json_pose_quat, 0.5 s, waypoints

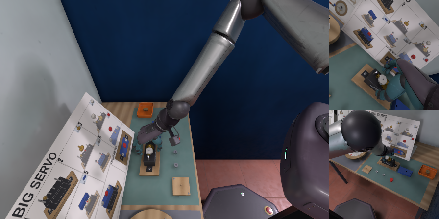R 522 165 72, 0 0 -100, 71 70 0, 59, tips 15 10 124, 24 83 125, 7 83 125, -10 40 63, -21 39 59. Base. Camera 257 384 616, 46 -57 -69, -79 -61 -3
{"arm": {"position": [0.522, 0.165, 0.072], "rotation": [0.000, -0.385, -0.923, -0.002], "gripper": 0.059, "thumb": [0.015, 0.010, 0.124], "index": [0.024, 0.083, 0.125], "middle": [0.007, 0.083, 0.125], "ring": [-0.010, 0.040, 0.063], "little": [-0.021, 0.039, 0.059]}, "base": [0.000, 0.000, 0.000]}

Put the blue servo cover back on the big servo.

{"arm": {"position": [0.526, 0.157, 0.099], "rotation": [0.001, -0.389, -0.921, -0.002], "middle": [0.007, 0.084, 0.125], "ring": [-0.010, 0.040, 0.066]}}
